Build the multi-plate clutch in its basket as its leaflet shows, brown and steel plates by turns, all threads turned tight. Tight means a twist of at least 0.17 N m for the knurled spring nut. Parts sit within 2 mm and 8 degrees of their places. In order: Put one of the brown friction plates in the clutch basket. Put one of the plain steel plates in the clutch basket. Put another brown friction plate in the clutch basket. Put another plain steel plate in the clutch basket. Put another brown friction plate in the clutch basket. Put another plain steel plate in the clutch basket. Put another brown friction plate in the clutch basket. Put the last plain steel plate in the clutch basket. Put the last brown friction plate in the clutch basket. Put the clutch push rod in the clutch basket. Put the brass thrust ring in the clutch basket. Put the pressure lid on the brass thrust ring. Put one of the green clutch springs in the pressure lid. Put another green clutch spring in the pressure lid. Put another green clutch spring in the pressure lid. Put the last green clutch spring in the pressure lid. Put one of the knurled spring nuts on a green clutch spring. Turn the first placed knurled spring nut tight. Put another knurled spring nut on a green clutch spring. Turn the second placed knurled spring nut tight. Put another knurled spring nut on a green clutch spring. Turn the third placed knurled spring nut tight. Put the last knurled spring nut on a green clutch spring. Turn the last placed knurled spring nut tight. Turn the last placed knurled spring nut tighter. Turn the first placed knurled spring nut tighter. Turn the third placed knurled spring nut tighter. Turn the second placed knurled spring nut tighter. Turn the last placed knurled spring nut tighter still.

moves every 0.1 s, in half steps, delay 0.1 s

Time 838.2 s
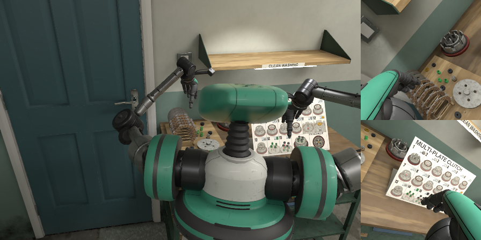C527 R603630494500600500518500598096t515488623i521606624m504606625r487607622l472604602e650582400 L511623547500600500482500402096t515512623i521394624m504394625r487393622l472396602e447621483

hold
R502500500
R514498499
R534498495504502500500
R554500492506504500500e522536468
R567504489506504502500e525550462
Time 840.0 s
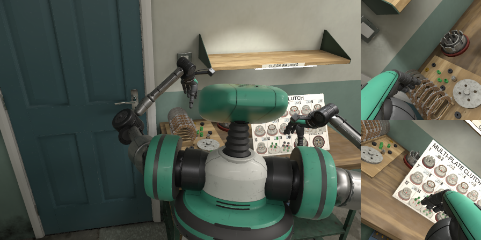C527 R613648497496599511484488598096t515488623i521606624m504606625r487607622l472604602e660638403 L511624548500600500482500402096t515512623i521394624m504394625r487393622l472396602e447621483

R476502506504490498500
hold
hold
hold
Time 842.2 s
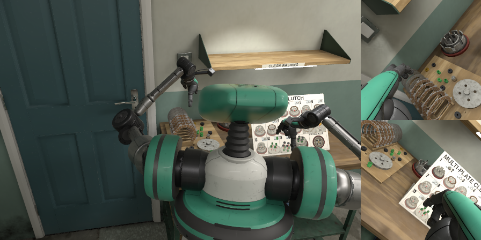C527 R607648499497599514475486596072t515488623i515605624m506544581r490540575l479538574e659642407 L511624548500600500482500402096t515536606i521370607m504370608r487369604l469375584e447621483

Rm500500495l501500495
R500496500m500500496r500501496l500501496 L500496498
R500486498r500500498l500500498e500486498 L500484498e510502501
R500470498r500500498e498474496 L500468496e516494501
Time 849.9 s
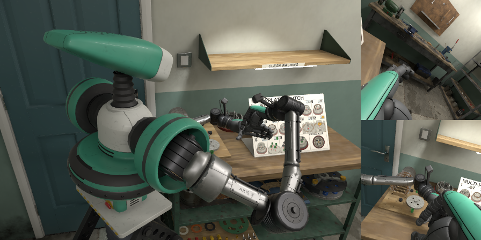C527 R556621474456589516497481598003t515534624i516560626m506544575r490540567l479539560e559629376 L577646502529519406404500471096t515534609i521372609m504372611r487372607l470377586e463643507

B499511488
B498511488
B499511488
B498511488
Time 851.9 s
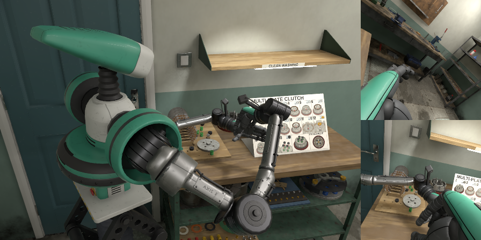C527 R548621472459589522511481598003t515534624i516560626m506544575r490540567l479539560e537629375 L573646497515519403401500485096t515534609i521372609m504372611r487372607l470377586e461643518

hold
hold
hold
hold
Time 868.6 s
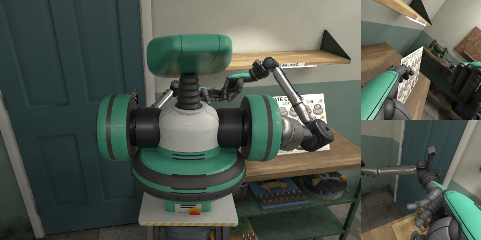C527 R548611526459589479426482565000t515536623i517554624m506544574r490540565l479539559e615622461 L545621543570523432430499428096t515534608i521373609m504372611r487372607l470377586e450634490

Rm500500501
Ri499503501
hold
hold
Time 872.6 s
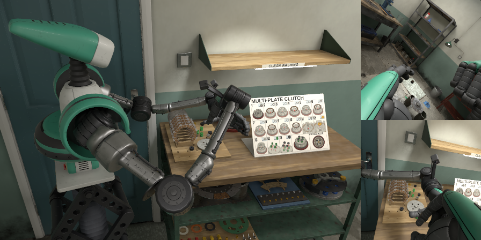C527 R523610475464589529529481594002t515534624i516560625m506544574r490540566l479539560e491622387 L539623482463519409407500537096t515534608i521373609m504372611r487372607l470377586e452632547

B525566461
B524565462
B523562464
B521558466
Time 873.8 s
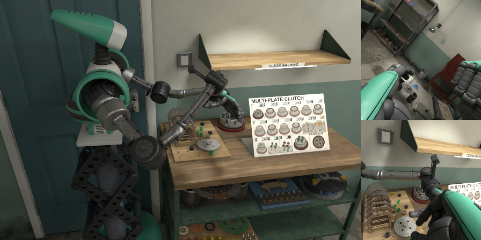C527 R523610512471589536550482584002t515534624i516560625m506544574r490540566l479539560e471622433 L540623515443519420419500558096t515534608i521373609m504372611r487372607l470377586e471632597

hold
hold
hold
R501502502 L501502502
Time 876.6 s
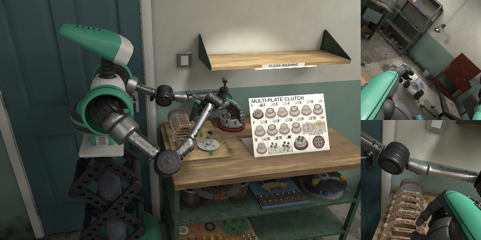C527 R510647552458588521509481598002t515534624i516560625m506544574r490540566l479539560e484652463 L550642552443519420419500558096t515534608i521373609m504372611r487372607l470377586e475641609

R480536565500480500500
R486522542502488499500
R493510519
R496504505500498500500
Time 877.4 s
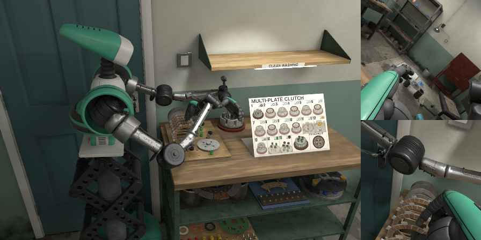C527 R506655567456589514493481598002t515534624i516560625m506544574r490540566l479539560e487653476 L550641554442519420419500559096t515534608i521373609m504372611r487372607l470377586e475641610

R496522493
R496534493
R498536493
R499532496
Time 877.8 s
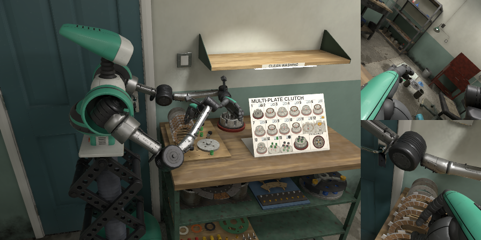C527 R505660566456589514493481598002t515534624i516560625m506544574r490540566l479539560e485655475 L550641554442519420419500559096t515534608i521373609m504372611r487372607l470377586e475641610

R500522500
R500512500
hold
R500500500
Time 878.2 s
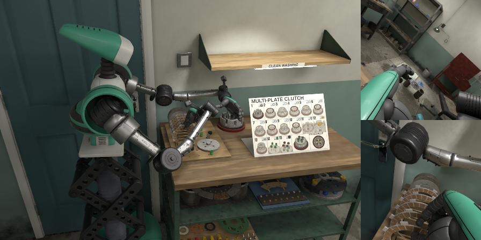C527 R505665566456589514493481598002t515534624i516560625m506544574r490540566l479539560e483657474 L550641554442519420419500559096t515534608i521373609m504372611r487372607l470377586e475641610

hold
Rt500503500i501497500
Rt500505500i501495500
Rt500505500
Rt500505500i500495500
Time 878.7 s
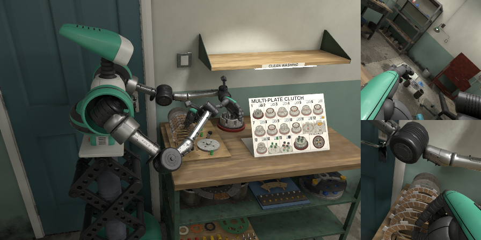C527 R505665566456589514493481598000t515536624i516557626m506544574r490540566l479539560e483657474 L550641554442519420419500559096t515534608i521373609m504372611r487372607l470377586e475641610

Rt500504500i500495500
Rt500501499i500498499
Rt500506498i501493497m500500499r500500499l500500499
Rt501511496i502490496m500500497r500500497l501500497
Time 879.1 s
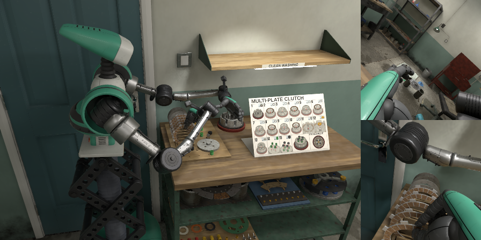C527 R505665566456589514493481598000t515539625i516554626m506544574r490540566l479539560e483657474 L550641554442519420419500559096t515534608i521373609m504372611r487372607l470377586e475641610

Rt501512495i502489495
R498498499t501512496i502488496m500500497r500500497l501501497 L501498498i500501500
R498492499m500500497r500500497l501500497 L506496487498498501500t500499500
R500482500m500500497r500500497l500500498 L510494470493492504500
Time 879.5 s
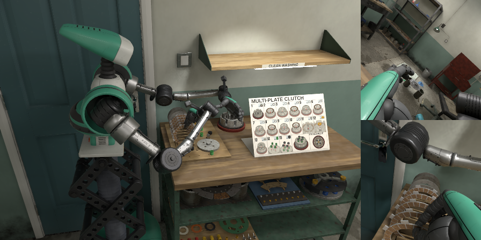C527 R505665566456589514493481598000t515540624i516554626m506544571r490540563l479540556e483657474 L550641554443518420419500558096t515534608i521373609m504372611r487372607l470377586e475641610

R501466496i502488495m500500497r500500497l500500498 L521490448488486507500t500499501
R501454488501502498500 L527490433485484510500
R507450467500504492500m500500497r500501497l500501498 L523490440487486509500
R517450445502508484500 L516492459490490506500
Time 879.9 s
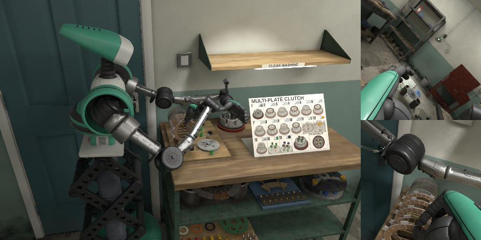C527 R505659565456589515494481598000t515540624i516553625m506544567r490540560l479540554e485655473 L554639545448510415415501552096t515533609i521374609m504372611r487372607l470377586e475643605

R530448428504518470500m500500497l500501498 L508494479495494503500
R540446416504526455500
R545444413504530449500m500501498r500501499l500501499
R550444416505532452500
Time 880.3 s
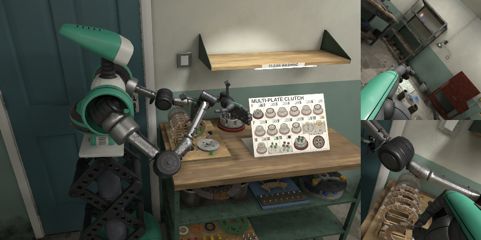C527 R513647548483596521503479598000t515540624i516553625m506544564r490541557l478541552e483652460 L556638539452504412412500548096t515533609i521374609m504372611r487372607l470377586e475644602

R565448431506532472500
R579452447507534496500i502489496r499501499
R595454464508536523500
R605456473510536540500
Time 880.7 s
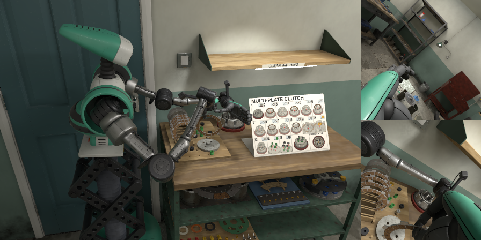C527 R526637536504596526520474594000t515540624i516553625m506545563r490542556l478541551e480647448 L556638539452505412412500548096t515533609i521374609m504372611r487372607l470377586e475644602

R605458479510534546500
R597462481510532544500
R573470485509524534500
R546480490504516522500
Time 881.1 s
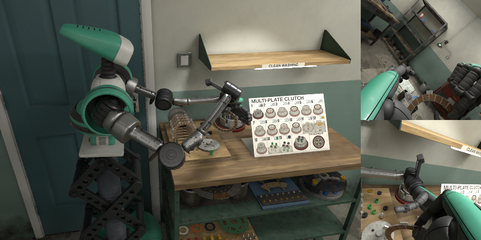C527 R546628531482592535550477584000t515540624i517553625m506545563r490542556l478542551e489639455 L557638539452504412412500548096t515533609i521374609m504372611r487372607l470377586e475644602

R522490496501508511500
hold
hold
L500500500
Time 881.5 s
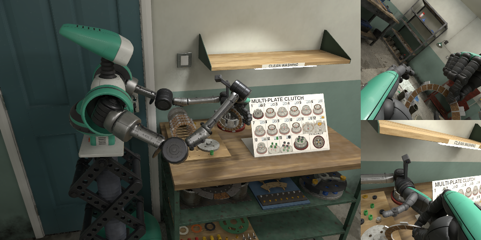C527 R552625530476589539558481579000t515540624i517553625m506545563r490542556l478542551e492636458 L556638539452504412412500548096t515533609i521374609m504372611r487372607l470377586e475644602

hold
hold
hold
Le500496516
Le501490527
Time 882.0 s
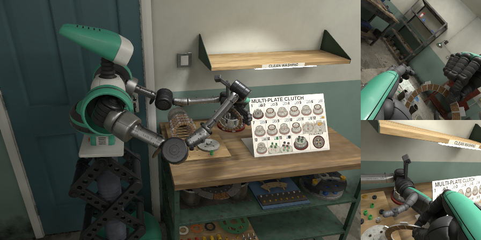C527 R552625530476589539558481579000t515540624i517553625m506545563r490542556l478542551e492636458 L556638539452504412412500548096t515533609i521374609m504372611r487372607l470377586e475644602

Le502484530
Le504480524
Le502482523
Le502480523
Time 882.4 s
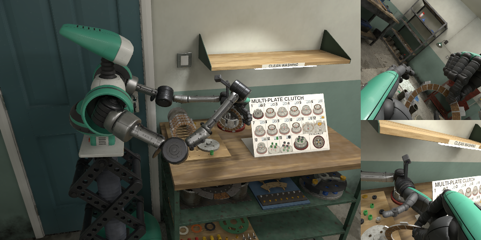C527 R552625530476589539558481579000t515540624i517553625m506545563r490542556l478542551e492636458 L557638539452504412412500548096t515533609i521374609m504372611r487372607l470377586e475641607

R500500500 Le504480522
hold
hold
Le499494504
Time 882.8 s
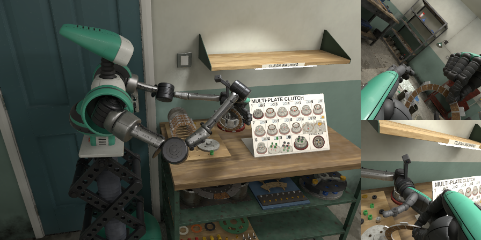C527 R552625530476589539558481579000t515540624i517553625m506545563r490542556l478542551e492636458 L557638539452504412412500548096t515533609i521374609m504372611r487372607l470377586e476637611

hold
hold
L494502492498496499500
L490504485496492499500
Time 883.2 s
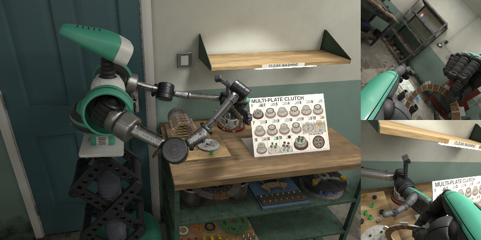C527 R552625530476589539558481579000t515540624i517553625m506545563r490542556l478542551e492636458 L556638539452504412412500548096t515533609i521374609m504372611r487372607l470377586e476637612

Rt503512496r500501500 L484506475496490499500
L479506469496490499500
L477506464498492499500
L482504468498496499500
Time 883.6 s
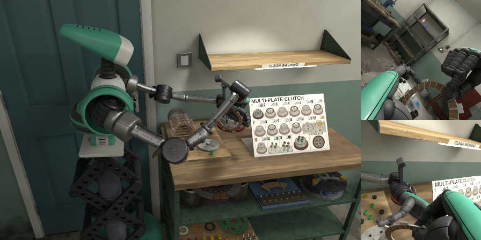C527 R552625530476589539558481579000t516540624i517553625m506545563r490543556l478542551e492636458 L554639534458503409409502542096t515533609i521374609m504372611r487372607l470377586e472642615

L486502475
L491502481
L494500490
hold
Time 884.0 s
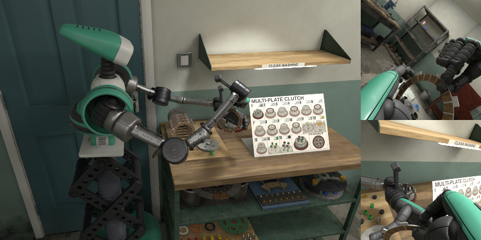C527 R552625530476589539558481579000t515540624i517553626m506545563r490543556l478542551e492636458 L551640529460502409409503540096t515533609i521374609m504372611r487372607l470377586e471645616

hold
hold
Lt500495505i500503504m500506505r500506505l502504505
Lt500490508i500509508m500511509r500511509l502509509
Lt501489508i500511509m500512509r500512509l502510510
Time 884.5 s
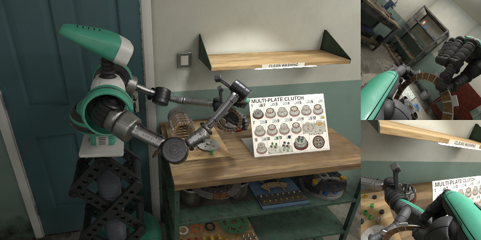C527 R552625530476589539558481579000t515540624i517553626m506545563r490543556l478542551e492636458 L551640528459502409409503541096t515532610i521374610m504374612r487373608l470378587e471645616

Lt501494504i500510507r500508506l501506506
Lt500503498i500500499m500498497r500501501l500502501
Lt499503497i500500498r501500500
Lt498501498i501499498r501499499
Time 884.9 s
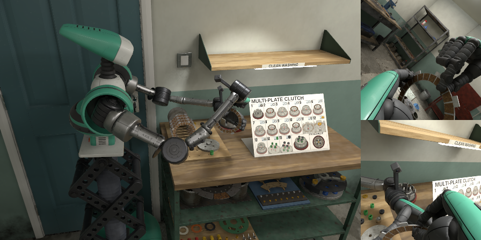C527 R552625530476589539558481579000t516540624i517554626m506545563r490543556l478542551e492636458 L551640528459502409409502541096t516526616i521382617m504384619r487384617l472388597e471645616

Lt500495502i500504502m500503502r500503501l499501501
Lr500503501
Lr500502501
Lt500498501i500504502m500502501l500501501
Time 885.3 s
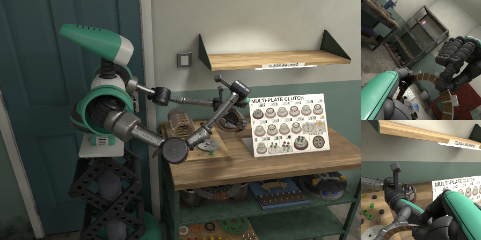C527 R552625530476589539558481579000t516541624i517554626m506545563r490543556l478542551e492636458 L551640528459502409409502541096t515524616i521383617m504382618r487383616l472390599e471645616

Lt499498501m500501501r501502501
hold
Lr501503501
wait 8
Lt500500499
hold
L499498498
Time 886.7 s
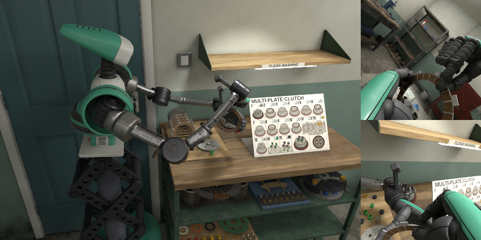C527 R552625530476589539558481579000t516541624i517554626m506545563r490543556l478542551e492636458 L551640528459502409409503541096t515522617i521384617m504385620r487384616l472391599e471645616

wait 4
Lt498499501i500503502
hold
hold
hold
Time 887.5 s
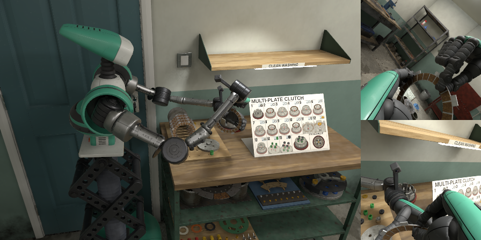C527 R552625530476589539558481579000t516541624i517554626m506545563r490543556l478542551e492636458 L551640528459502409409503541096t515523616i521383617m504385620r487384616l472391599e471645616

hold
hold
Lt501500500
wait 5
Li500502501r500501501
Li500500501r500500501
Lt500501499i500499499m500499499r500499499l500499499
Lt500502499i500499499m500498499r500499498l500498498
Lt499503498i500499498m500497498r500498498l500497498
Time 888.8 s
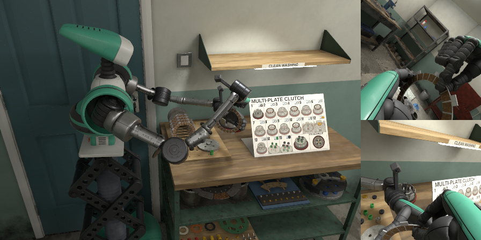C527 R552625530476589539558481579000t516541624i517554626m506545563r490543556l478542551e492636458 L550640528459502409409503541096t515524616i521381617m504385619r487382616l472392600e471645616

Lt500504498i500497498m500496498r500497498
Lt500508494i500492494m500490493r501491493l500491493
Lt501508493m500491493l499489490
Lt500504496i500496496r500494495
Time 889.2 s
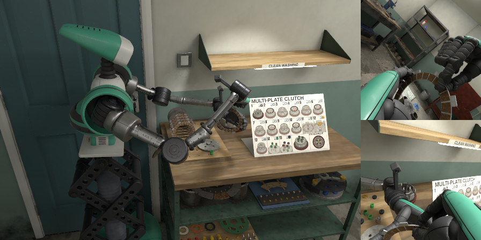C527 R552625530476589539558481579000t515541624i517554626m506545563r490543556l478542551e492636458 L550640528459502409409503541096t515532611i521376612m504377614r487376610l472386595e471645616

Lt500501499r500498498
Ll499496496
hold
L499500502
L501500502
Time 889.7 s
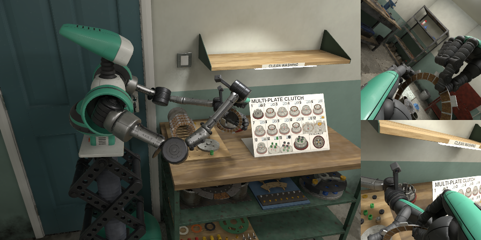C527 R552625530476589539558481579000t515541624i517554626m506545563r490543556l478542551e492636458 L551640528459502409409503541096t515534608i521373610m504373611r488372607l470378587e471645616

L505498512l500499499
L511498526
L515498535
L512498532t500499500
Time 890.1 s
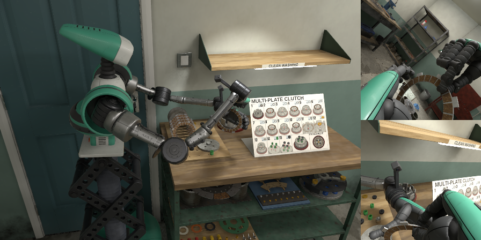C527 R552625530476589539558481579000t516541624i517553626m506545563r490543556l478542551e492636458 L552640531459502409409503541096t515534608i521373610m504373611r488372607l470377586e471645616

L509498521
hold
hold
hold
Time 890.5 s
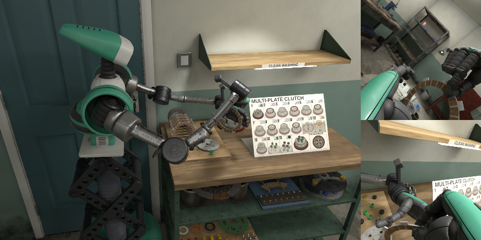C527 R552625530476589539558481579000t516541624i517553626m506545563r490543556l478542551e492636458 L554640535460502409409503541096t515533608i521373610m504373611r488372607l470377586e471644616

hold
L495500495495500503500
L492500485492500506500
L488500476492500506500
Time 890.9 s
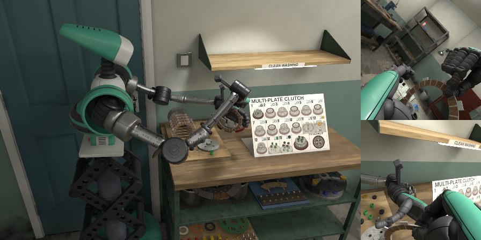C527 R552625530476589539558481579000t516541624i517553626m506545563r490543556l478542551e492636458 L553640535459499409409502541096t515533608i521373610m504373611r488372607l470377586e471644616

L485498471e497506497
L485500473498500501500e499502502
L489500480e498502499
L494500490e499504498
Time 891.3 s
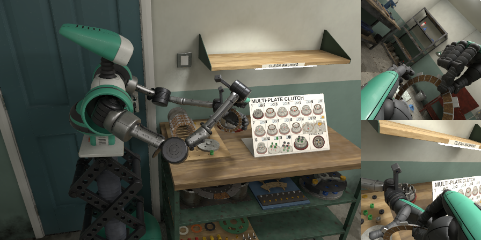C527 R552625530476589539558481579000t516541624i517553626m506545563r490543556l478542551e492636458 L551640529459496409409501541096t515533608i521373610m504373611r488372607l470377586e470646615

Le501502498
hold
Lt500500501
Li500502502m500502502r500503502l501503503
Lt500494505i500508506m500508506r500508507l502508508
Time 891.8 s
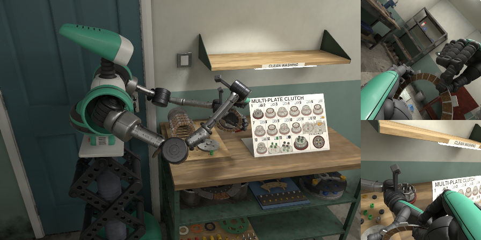C527 R552625530476589539558481579000t515541624i517554626m506545563r490543556l478542551e492636458 L550640528459496409409501541096t515533609i521373610m504373611r488372607l470377586e470646615

Lt500490508i500511509m500512509r500512509l502510510
Lt500489508i500511509m500512509r500512509l501509508
Lt500495504i500504502m500501501r500505503l500503503
Lt500503498i500501499m500496497r500501500
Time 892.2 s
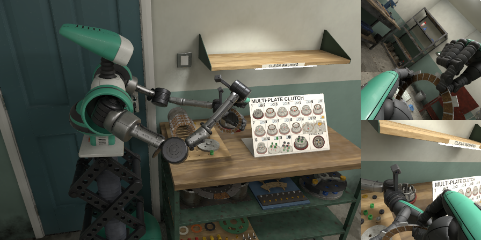C527 R552625530476589539558481579000t516540624i517554626m506545563r490543556l478542551e492636458 L550640528460496409409501540096t515526616i521381617m504384620r487383616l472387596e470646615

Rt501511496i502488495 Lt499502497m500496496r501499499
Lt499501498i500502500m500501500r501500500
Lt500496502i500503502m500503502l500503502
Li500503502r500502501
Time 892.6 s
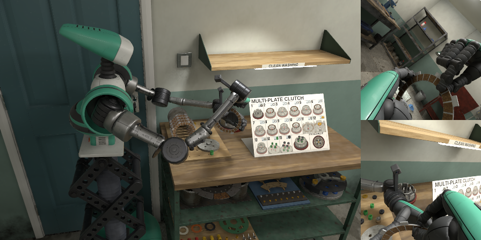C527 R552625530476589539558481579000t516541624i517554626m506545563r490543556l478542551e492636458 L550640528459496409409501541096t515527614i521383617m504381617r487383616l472387596e470646615

Li500503502m500502501l500503502
Lt500498501i500505503m500503502r500502501l500503502
Lt499498501r501502501
hold
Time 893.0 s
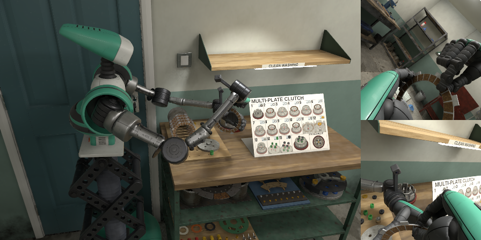C527 R552625530476589539558481579000t516541624i517554625m506545563r490543556l478542551e492636458 L550640528459496409409501541096t515524616i521384618m504385620r487383616l472392599e470646615

Lr501503501
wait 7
Lt499500500i500503501r501501501
Lt501500500i500500501r500500501
Lt498501499i500499499m500499499r500499499l500499499
Lt500502499i500499499m500498499r500499498l500498499
Lt498502498i500499498m500497498r500498498l500497498
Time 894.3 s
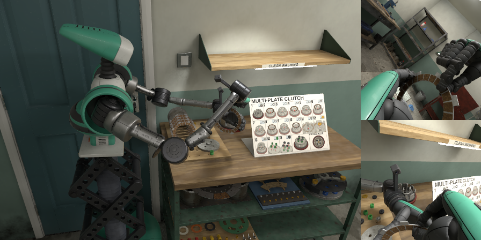C527 R552625530476589539558481579000t516541624i517554625m506545563r490543556l478542551e492636458 L550640528459496409409501541096t514524616i522382617m504386620r487382616l472393600e470646615

Lt500503498i500498498m500496498r500497498l500497498
Lt500509493i500492493m500490492r501491493l500491492
Lt502508494m500489492l498487488
Lt502504496r500494495
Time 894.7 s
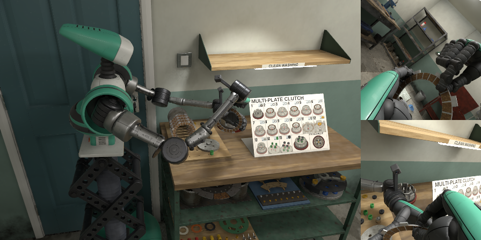C527 R552625530476589539558481579000t515541624i517554625m506545563r490543556l478542551e492636458 L550640528459496409409501541096t513532611i522376612m504378615r487376610l472385594e470646615

Lt501501499r500498498
Lt501500499
hold
L499500502
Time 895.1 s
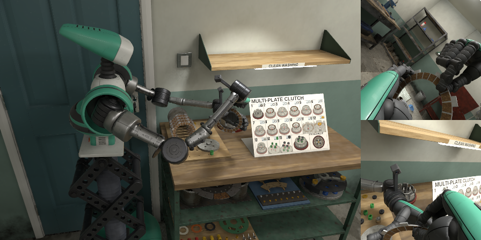C527 R552625530476589539558481579000t515541624i517554625m506545563r490543556l478542551e492636458 L550640528459496409409501541096t515534608i522373609m504373611r487372607l470377586e470646615

hold
L505500512
L511500526
L515500535
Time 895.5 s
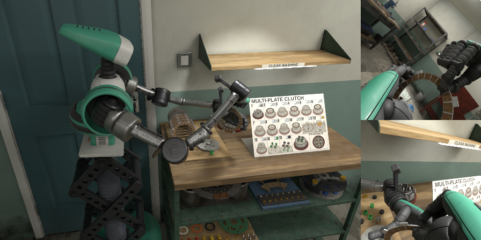C527 R552625530476589539558481579000t515541624i517553625m506545563r490543556l478542551e492636458 L551640530459496409409501541096t515534608i522373609m504373611r487372607l470377586e470646615

L514500533t500499501
L509500521
hold
hold
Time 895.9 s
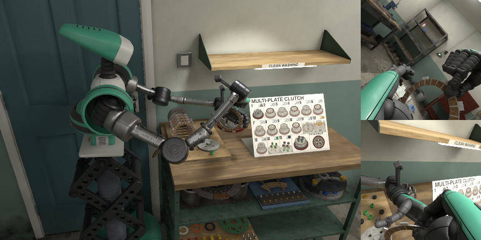C527 R552625530476589539558481579000t515541624i517553625m506545563r490543556l478542551e492636458 L553640536460496409409501540096t515534608i522373609m504373611r487372607l470377586e471645616

hold
L495500495
L493500488502500499500
Rt503511496 L489498478505498497500
